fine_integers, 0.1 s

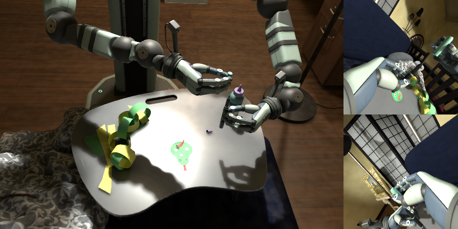R 542 228 475, 1 100 -3, 100 -1 1, 8, tips 12 27 104, 20 48 105, 5 48 105, -9 36 47. L 545 258 353, -21 -98 -3, -98 21 4, 7, tips 13 -28 105, 20 -47 106, 5 -48 105, -9 -36 47. Camera 1044 38 932, -65 9 -75, 6 100 7
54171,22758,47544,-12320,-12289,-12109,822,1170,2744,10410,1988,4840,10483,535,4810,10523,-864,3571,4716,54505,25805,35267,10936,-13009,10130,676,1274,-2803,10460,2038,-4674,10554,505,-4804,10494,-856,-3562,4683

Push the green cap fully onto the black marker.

54301,24360,47202,-11727,-11886,-12363,0,1245,3837,10092,1900,4373,10315,457,4304,10339,-860,3535,4786,54458,25796,35306,10917,-12900,10164,0,1424,-4080,10070,1913,-4079,10367,474,-4327,10288,-854,-3566,4675
